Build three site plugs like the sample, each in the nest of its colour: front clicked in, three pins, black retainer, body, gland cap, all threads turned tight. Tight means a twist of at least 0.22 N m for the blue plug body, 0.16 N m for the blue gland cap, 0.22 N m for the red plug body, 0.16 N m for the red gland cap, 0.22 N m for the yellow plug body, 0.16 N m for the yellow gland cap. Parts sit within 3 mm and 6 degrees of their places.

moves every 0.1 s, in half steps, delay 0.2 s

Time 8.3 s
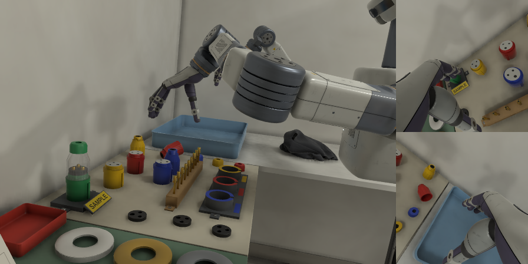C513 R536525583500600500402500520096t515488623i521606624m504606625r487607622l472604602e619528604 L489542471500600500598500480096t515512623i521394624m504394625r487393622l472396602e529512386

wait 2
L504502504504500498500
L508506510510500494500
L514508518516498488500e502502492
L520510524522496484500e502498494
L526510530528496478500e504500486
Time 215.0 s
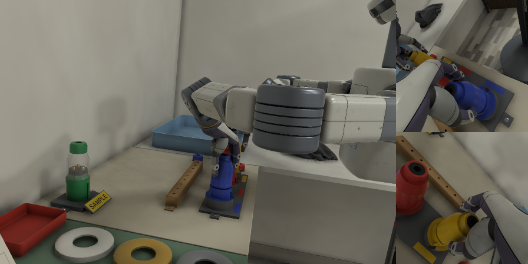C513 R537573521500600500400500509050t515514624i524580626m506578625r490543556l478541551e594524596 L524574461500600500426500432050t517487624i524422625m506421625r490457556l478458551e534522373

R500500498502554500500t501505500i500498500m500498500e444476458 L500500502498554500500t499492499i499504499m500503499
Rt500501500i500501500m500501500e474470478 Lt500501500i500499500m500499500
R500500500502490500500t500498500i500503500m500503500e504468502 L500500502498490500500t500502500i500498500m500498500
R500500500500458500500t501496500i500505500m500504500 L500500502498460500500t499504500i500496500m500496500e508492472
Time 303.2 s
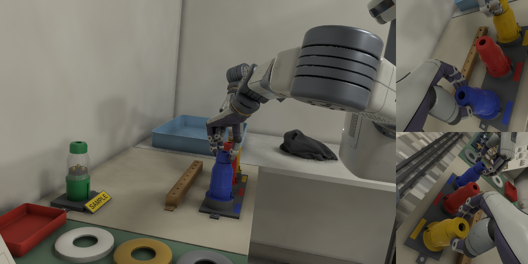C513 R537563520500600501472501404036t514520624i524571625m506572625r490541556l478541551e600518599 L524563461500600499551499414034t516479624i524430625m506428625r490459557l478459551e545504359

R500500500500584500500t505536487i497481494 L498500500500584500500
R500500500498586500500t505534488i497483495 L498500500500588500500t500472491i498514496m500514495
R500500500500592500500t504528491i498485496m500485495l500500499 L498500500500594498500t499476493i498513497m500513496
R500500500500598500500t504524494i498487497m500487496r500501499 L498500500500598498500t499478494i499512497m500512496
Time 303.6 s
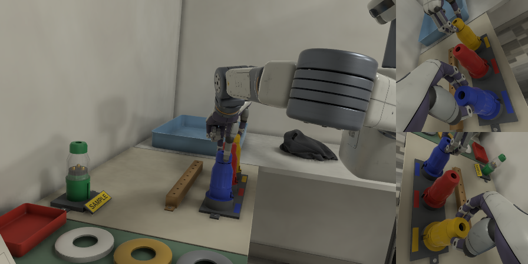C513 R537563520500600501425501434034t514522624i524571625m506572625r490543557l478542551e606514601 L524563461500600500497500400034t516478624i524430625m506429625r490457556l478459551e543511359

R500500498500602500500t503520495i499489497m500488496 L498502500500602498500t499480495i499511498m500511497e457520572
R500502498500608498500t503517496i499490498m500490497 L498502500500608498500
R500502498500610498500t503514497i499491498m500491497 L498500502500610498500t498482496i498510498m500510497e457508598
R500500498502598500500t503515497m500489497 L498500502500598498500
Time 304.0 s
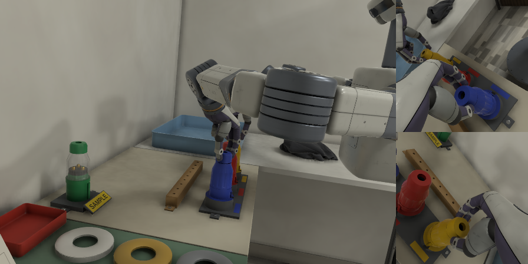C513 R537563520500600501400500495035t515522624i524571626m506572626r490543556l478542551e597512597 L524563461500600500435500424034t516478624i524429625m506428626r490457556l478459551e535517370

R502500498502576500500t502514497i498492498m500491497e428480443 L498500502500576500500t498487497i499507498m500507497
R502500498502544498500t501505499i500497499m500497499e460474464 L500500502498544500500t499496499i500503499m500503499
R502500500502514498500t500499500i500501500m500501500 L500500502498514500500t500501500i500499500m500499500
R502500500502480498500t500497500i500503500m500503500e516488510 L500500502498480500500t500503500i500497500m500497500e502494486
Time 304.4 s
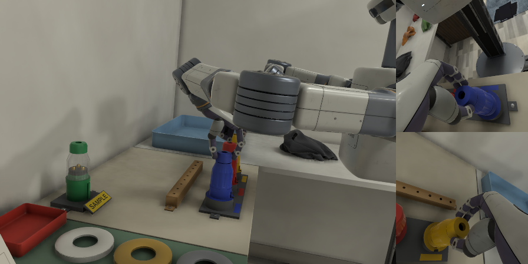C513 R537563520499600500419499558035t515521624i524571626m506572626r490544556l478542551e580509585 L524563461501600501402501481035t516478624i524429626m506428626r490457556l478459551e529518386

R502500500500450498500t500495500i500505500m500504500 L500500502500450500500t500505500i500495500m500495500
R502500500500418498500 L500500500500418500500i500495500r500501502l500501502
R500500500500396498500i500502500e597520565 L500500500500396500500t500502500i499497500m500498500r500502506l500502505e533494410
R500500500500390500500t500499500r500498503l501498504 L502498500500390500500i499499500m500501500r500501504l500501504
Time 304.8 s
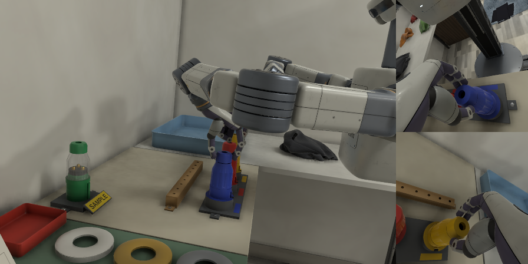C513 R537563520500600501417499556040t515519624i524574626m506575626r490544556l478542551e582506587 L524563461500600500402500478040t516481624i525426626m506425626r490457556l478459551e529518384

R500498500500394502500t500501500r500499503l500499503 L502498500500394500500i499501500r500501503e545480416
R500498502498402502500m500499500r500499505l501498506 L502500500500400498500t499499500i500501500r500500502l501500502
R498500502498406500500i499499500r500499503l500499503 L500500500502406500500e541470442
R498500502498412500500r500497504l501498503 L500500500502412500500r500500502l500500502e534460460
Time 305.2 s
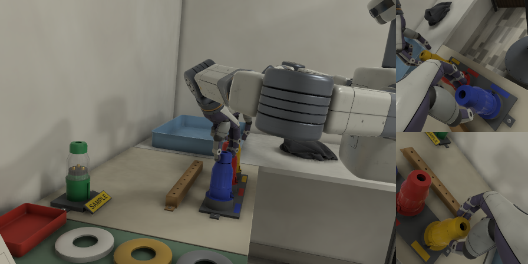C513 R537563520501600502402501481046t514516624i524577626m506577626r490542558l478540553e600511598 L524563461500600499447499415045t516484624i524423626m506423626r490459561l478460555e537516367

R498500500498416500500r500499504l501499503 L500498500500416500500r500500502l500500502
R498500502498418500500r500499504 L500498500500418500500r500500502
R498500500500418500500r500500502e470530492 L500500500500420500500r500500502
R498500500500420500500r500500502l500501501 L500500500500420500500l501500501e500482506
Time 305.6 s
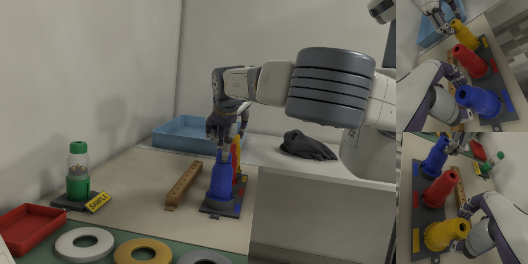C513 R537563520500600501432501426044t515517624i524576626m506576626r490540563l479538557e606513600 L524563461500600500507500400044t515483624i524423626m506424626r490459563l478460558e544508359

R500502500500418500500 L500500502500418500500r500501501
R498502500500416500500 L500500502500414500500r500501501
R498500500500406500500 L498498502500404500500
R500500500500398500500 L498498502500396500500
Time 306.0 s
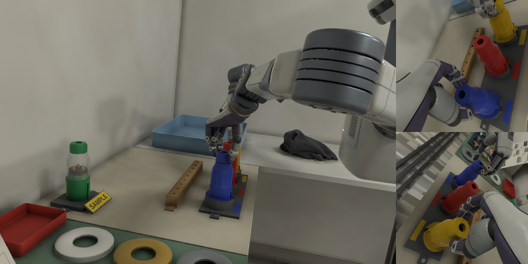C513 R537563520500600500482500402044t515517624i523576626m506576626r490540566l479539559e599519598 L524563461501600499559499419044t515483624i524424626m506424626r490459565l479460559e544504359

R500502500502390500500 L498500502500390500500
R500502500502388500500t500505500i500495500m500494500e417490439 L500500502500388500500t500495500i500506500m500506500l500501500e455474614
R498500500502404500500 L500500500498402500500
R498500500502426500500i500494500m500494500 L500500500498426500500i500506500m500506500
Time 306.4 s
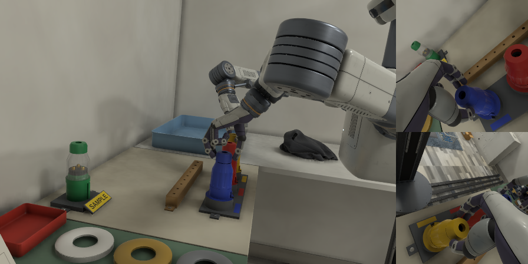C513 R537563520500600500550500414044t515517624i523576626m506576626r490540566l479539559e584522589 L524563461501600500597499477044t515483624i524424626m506424626r490460566l479460559e537501373

R500500498500458500500t500509498i500496499m500496498r500500499 L502500500498456500500t501490498i499504499m500504498
R500500500500484500500t502530491i499487496m500487494r500500497l500500498 Lt504470491i498513496m499514494r500500498l500499498
Rt504547480i498478492m499479490 Lt506454480i497522492m499522489r500500497l501500497
R502500500502500500500t505549476i497475491m499476489r500500497l501500497 Lt507453478i497524492m499524489
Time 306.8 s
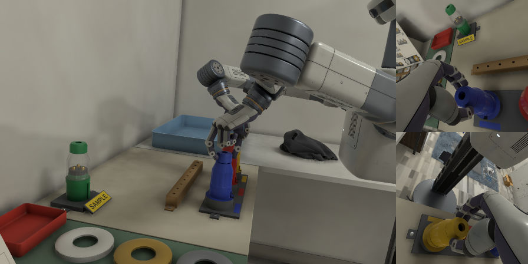C513 R537563520500600500587500451037t516519624i524572626m506572626r490540566l479539559e573521581 L524563462500600501595500530037t514481624i524429626m506428626r490460566l479461559e531498389

Rt505550475i497474491m499474489r500500497 Lt506453478i497525492m500525490r500500497l501499497
Rt505548478i497475492m499475490l501501498 Lt506455480i498524492m500524490r500500497l501500498
R502500498500504500500t503542482i497478493m499478491r500500497l501501498 L500498498500504500500t504461484i498520494m500521492l500500498
R502500498500524500500t502535487i497483495m499482494l500500498e514496514 L500500498500524500500t503468489i499516496m499517494r500500497l500500498
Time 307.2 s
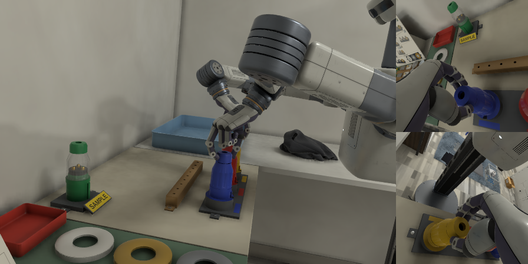C513 R537563520500600500588500452033t516522624i524570625m506571625r490540562l479539556e573521581 L524563462500600500595499531033t515477624i523429625m506428625r490460563l479461556e531498390

R500500500500552500500t501528492i497487497m500487496r500500497l500500498 L500500500500552500500t502476493i498512497m499513496l500500498
R500500498500582500500t501520495i498492498m500491497l500500498 L500500498500582500500t501484497i499508499m499509498r500499497l500499498
R500500498500604500500t501514497i498494499m500493498r500501497l500501498 L500500498500604500500t501488498i499506499m499507498l500499498
R500500500498612500500t501511498i499496499m500495498l500501498e585490561 L500500498500612500500t501490498i499505499m500506498r500499498e549528390
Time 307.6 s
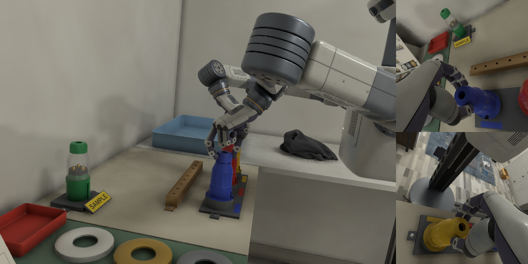C513 R537563520500600501579501438034t515521624i525570625m506571625r490540559l479540554e576520583 L524563462501600500599499515034t515478624i524430625m507428625r490460559l479460553e532498385

R500500500498612500500 L500500498500612500500t500488498l500499499e553518404
R500500500498602500500t502519496i499493499m500491498r500502499l500501499 L500500498502604500500t500483496i499508498m500508497r499499499e547510428
R500500500498592500500t503529492i498487497m500486496 L500500500502592498500t500474493i499513497m500514496r499498500
R500498500500586500500t506542484i497480494m499480492 L498500500502586498500t502463487i498519495m499519493
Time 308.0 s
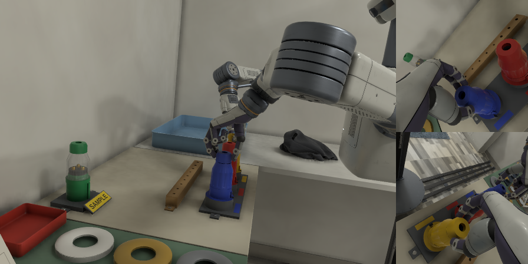C513 R537563520500600501516501401036t514520624i524571625m506572625r490541557l478541552e592519594 L524563461501600499583499444036t516479624i524429625m506428625r491459557l479459552e541502365

R500500500500584500500t506541484r499501500 L498500500502584498500t502462485i498520494m499520492r500498499
R500500498500582502500t505538485m499480492 L498500498502582500500t502462486m499520493
R500498498500580500500t505535488i498482495m500482494e524480506 L498500500500580500500t501465488i497518495m500518494l500499500e484542506
R500500498498584500500t504531490i499484496m500484495 L498500500500584498500t501469490i497516496m500516495
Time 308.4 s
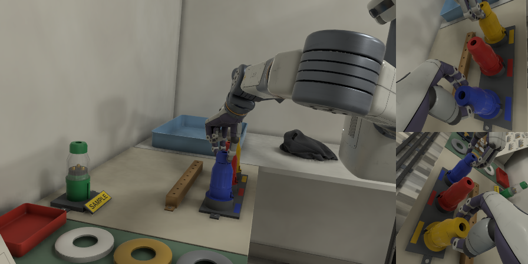C513 R537563520501600501455501411034t514522624i523570625m506571625r490543556l478542551e603517600 L524563461500600499534499406034t516478624i524430625m506429625r490457557l478459551e545505358

R500500498500586500500t504526493i499487497m500486496r500500499 L498500500500586498500t500474492i498513497m500514496
R500500498500590500500t503518496i499491498m500490497 L498502500500590498500t499482496i499509498m500510497l500500499
R500500498500596498500t504513498i499493499m500491498 L498502500500598498500t498487497i499507499m500508498
R500500498500602498500t504509498i499495499m500493498 L498502500500602498500t498491498i499505499m500506498e457514576
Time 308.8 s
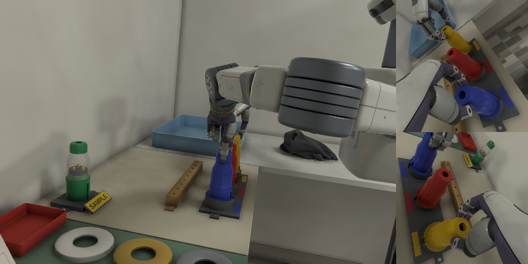C513 R537563520500600500413500450034t514522624i524571625m506572626r490543556l478542551e605514600 L524563461499600499477499403034t516478624i524429625m506429626r490457556l478458551e541513361

R500502498500610498500 L498502500500610498500
R500502498502608500500t503513497i499492498m500491497 L498500500498608498500t498486497i498508498m499509497l501500501
R500500498502594500500t503519495i498489497m500488496r500500501 L500500500498594498500t499479495i498512497m499513496r500500501e469506582
R502500498502570498500t502515497i499492498m500491497e432478445 L500500500498570500500t499484496i499509498m500509497l500500501
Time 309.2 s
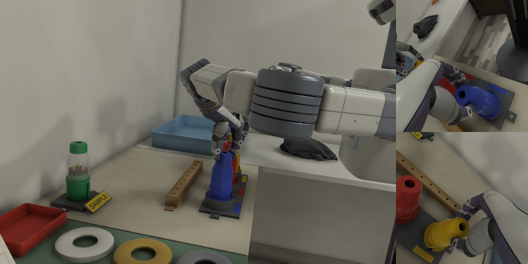C513 R537563520500600499402500518036t514521624i524572626m506573626r490543556l478542551e592511594 L524563461499600500419499441035t516479624i525428626m507428626r490457556l478458550e533517375

R502500498502538498500t501503500i500499500m500498500r500500499 L500500502498538500500t500496500i500502500m501502500r500500499l500500499
R502500498502508498500t500498500i500502500m500502500r500500499 L500500502498508500500t500502500i500498500m501498500r500500499
R502500498502474498500t500496500i500504500m500504500 L500500500498474500500t500504500i500496500m500496500l500500499
R500500500500444498500t500496500i500504500m500504500 L500500500500442500500t500504500i500496500m500496500e514496454
